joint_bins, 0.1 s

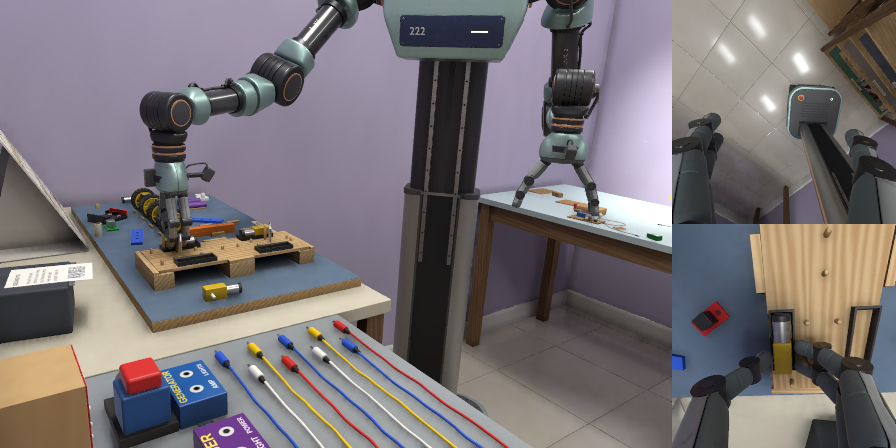R joints 33 23 48 19 -85 -65, 553 -457 78, -2 -1 -100, 65 76 -1, 23, tips 0 -21 145, 12 19 147, -12 19 147. L joints -28 8 137 8 -108 96, 257 253 147, 0 0 -100, 0 -100 0, 126, tips 0 75 145, 12 -74 147, -12 -74 147. Torso joints 934. Base. Camera 1397 88 379, -93 -25 -27, -27 96 4

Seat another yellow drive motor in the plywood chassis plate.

126 129 136 129 122 130 48 128 128 128 128 128 128 128 128 128 128 128 128 128 128 128 255 128 128 128 128 128 128 128 128 128 128 128 128 128
